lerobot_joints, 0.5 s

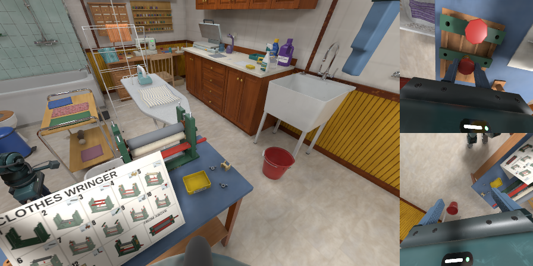R joints -8 136 44 100 143 -104 39, 325 -261 572, 0 0 -100, 0 100 0, 110. L joints 81 66 -120 59 -71 56 -70, 429 579 57, 0 0 -100, -85 -53 0, 36. Torso joints 500. Base. Camera 116 0 626, 79 -1 -62, -1 -100 0
{"right_j1.pos": -7.7, "right_j2.pos": 136.1, "right_j3.pos": 44.0, "right_j4.pos": 100.2, "right_j5.pos": 142.6, "right_j6.pos": -104.4, "right_j7.pos": 39.5, "right_grip.pos": 100, "left_j1.pos": 81.1, "left_j2.pos": 66.1, "left_j3.pos": -120.3, "left_j4.pos": 58.5, "left_j5.pos": -70.9, "left_j6.pos": 56.0, "left_j7.pos": -70.4, "left_grip.pos": 32, "t1.pos": 499.6, "forward.pos": 0.0, "left.pos": 0.0, "turn_left.pos": 0.0}

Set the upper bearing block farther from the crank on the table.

{"right_j1.pos": -7.7, "right_j2.pos": 136.1, "right_j3.pos": 44.0, "right_j4.pos": 100.2, "right_j5.pos": 142.6, "right_j6.pos": -104.4, "right_j7.pos": 39.5, "right_grip.pos": 100, "left_j1.pos": 81.0, "left_j2.pos": 66.1, "left_j3.pos": -120.3, "left_j4.pos": 58.5, "left_j5.pos": -71.0, "left_j6.pos": 55.9, "left_j7.pos": -70.4, "left_grip.pos": 47, "t1.pos": 499.6, "forward.pos": 0.0, "left.pos": 0.0, "turn_left.pos": 0.0}
